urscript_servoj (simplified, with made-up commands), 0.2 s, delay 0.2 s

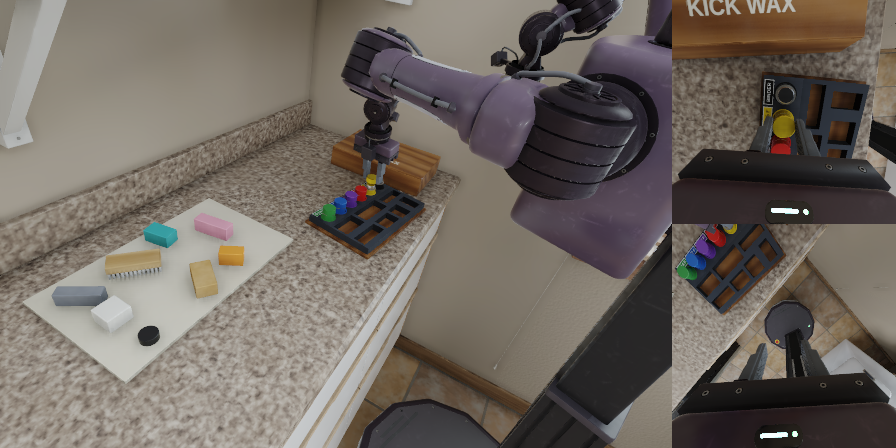R joints 151 31 -110 143 -54 41 -131, 268 -82 291, 0 0 -100, -39 -92 0, 48. L joints 91 -1 -110 61 -63 13 76, 552 -69 75, 3 -17 -99, -98 -19 0, 31. Torso joints 866. Base. Camera -37 670 577, 56 -59 -59, -65 -75 13
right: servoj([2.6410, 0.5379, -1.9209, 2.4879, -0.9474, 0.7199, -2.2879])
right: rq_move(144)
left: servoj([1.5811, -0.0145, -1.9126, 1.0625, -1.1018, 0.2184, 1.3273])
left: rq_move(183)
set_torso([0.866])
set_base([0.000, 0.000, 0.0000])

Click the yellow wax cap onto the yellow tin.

right: servoj([2.6407, 0.5392, -1.9220, 2.4886, -0.9475, 0.7196, -2.2894])
left: servoj([1.5775, -0.0151, -1.9135, 1.0601, -1.0976, 0.2146, 1.3268])
left: rq_move(255)
